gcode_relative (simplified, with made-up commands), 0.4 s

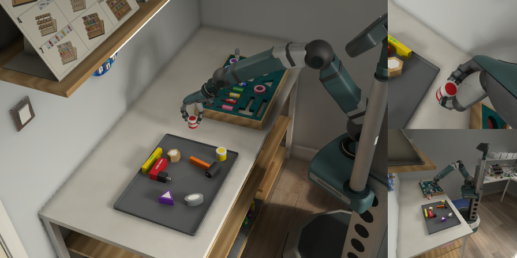R 572 381 94, -6 15 -99, 93 38 0, 34, tips 15 22 124, 21 71 125, 4 70 125. Base. Camera -615 1257 1338, 60 -45 -66, -63 -77 -6

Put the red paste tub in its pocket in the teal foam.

G91 G1 X44.4 Y-83.4 Z15.4 A0.1 B0.1 C-8.8 S18.6
M100 (thumb) 0.2 1.3 -0.8
M100 (index) -0.5 -1.3 -0.5
M100 (middle) -0.1 -0.9 -0.6
